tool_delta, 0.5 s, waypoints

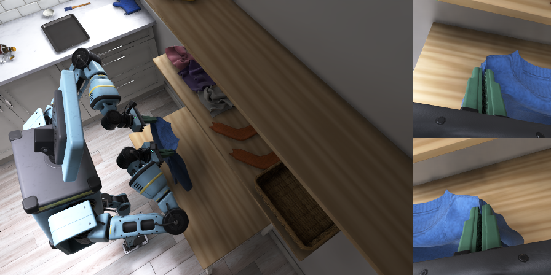R -175 1067 540, 71 58 40, 49 0 -87, 3. L -270 1066 718, 72 58 39, 48 0 -88, 3. Base. Camera 2236, -1 87 50, 100 1 0

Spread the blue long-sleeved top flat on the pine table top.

R500500500501500500499 L500500500500500500499 B479525533
